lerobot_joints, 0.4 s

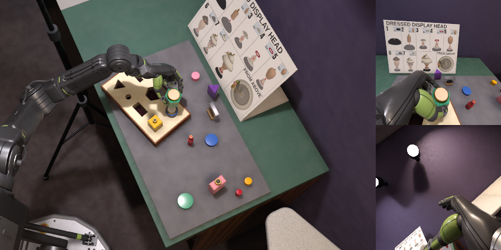R joints 22 21 11 141 -116 64 -108, 403 -117 411, 19 98 -3, 95 -17 28, 96, tips 15 -12 123, 21 106 124, 4 106 125, -13 107 122, -28 104 102. L joints -6 49 40 98 59 -73 42, 436 554 147, 40 -46 -79, -68 -73 8, 28, tips 15 -17 124, 15 -75 125, 7 -45 63, -10 -42 56, -22 -42 51. Torso joints 449. Base. Camera 511 -65 1486, -1 36 -93, 99 12 3
{"right_j1.pos": 22.3, "right_j2.pos": 20.6, "right_j3.pos": 10.7, "right_j4.pos": 141.2, "right_j5.pos": -115.7, "right_j6.pos": 63.6, "right_j7.pos": -108.5, "right_grip.pos": 100, "right_thumb_x.pos": 14.9, "right_thumb_y.pos": -12.0, "right_thumb_z.pos": 123.1, "right_index_x.pos": 21.1, "right_index_y.pos": 105.6, "right_index_z.pos": 124.2, "right_middle_x.pos": 3.9, "right_middle_y.pos": 106.3, "right_middle_z.pos": 125.3, "right_ring_x.pos": -12.5, "right_ring_y.pos": 106.7, "right_ring_z.pos": 121.6, "right_little_x.pos": -28.1, "right_little_y.pos": 104.3, "right_little_z.pos": 102.2, "left_j1.pos": -5.9, "left_j2.pos": 49.4, "left_j3.pos": 39.5, "left_j4.pos": 97.9, "left_j5.pos": 59.5, "left_j6.pos": -73.1, "left_j7.pos": 42.1, "left_grip.pos": 29, "left_thumb_x.pos": 14.5, "left_thumb_y.pos": -16.8, "left_thumb_z.pos": 124.3, "left_index_x.pos": 15.2, "left_index_y.pos": -74.8, "left_index_z.pos": 125.4, "left_middle_x.pos": 6.7, "left_middle_y.pos": -44.6, "left_middle_z.pos": 62.8, "left_ring_x.pos": -10.1, "left_ring_y.pos": -41.9, "left_ring_z.pos": 56.2, "left_little_x.pos": -21.7, "left_little_y.pos": -41.6, "left_little_z.pos": 50.9, "t1.pos": 449.3, "forward.pos": 0.0, "left.pos": 0.0, "turn_left.pos": 0.0}

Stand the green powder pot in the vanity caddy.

{"right_j1.pos": 22.3, "right_j2.pos": 20.6, "right_j3.pos": 10.7, "right_j4.pos": 141.1, "right_j5.pos": -115.7, "right_j6.pos": 63.5, "right_j7.pos": -108.5, "right_grip.pos": 100, "right_thumb_x.pos": 14.9, "right_thumb_y.pos": -12.0, "right_thumb_z.pos": 123.1, "right_index_x.pos": 21.1, "right_index_y.pos": 105.6, "right_index_z.pos": 124.3, "right_middle_x.pos": 3.9, "right_middle_y.pos": 106.3, "right_middle_z.pos": 125.3, "right_ring_x.pos": -12.6, "right_ring_y.pos": 106.7, "right_ring_z.pos": 121.6, "right_little_x.pos": -28.2, "right_little_y.pos": 104.3, "right_little_z.pos": 102.2, "left_j1.pos": -14.7, "left_j2.pos": 45.8, "left_j3.pos": 50.7, "left_j4.pos": 95.9, "left_j5.pos": 61.8, "left_j6.pos": -75.0, "left_j7.pos": 33.0, "left_grip.pos": 13, "left_thumb_x.pos": 15.8, "left_thumb_y.pos": -35.1, "left_thumb_z.pos": 121.2, "left_index_x.pos": 16.7, "left_index_y.pos": -57.4, "left_index_z.pos": 122.1, "left_middle_x.pos": 6.7, "left_middle_y.pos": -44.1, "left_middle_z.pos": 63.4, "left_ring_x.pos": -10.1, "left_ring_y.pos": -42.4, "left_ring_z.pos": 55.7, "left_little_x.pos": -21.1, "left_little_y.pos": -41.1, "left_little_z.pos": 51.5, "t1.pos": 449.3, "forward.pos": 0.1, "left.pos": 0.1, "turn_left.pos": 0.0}
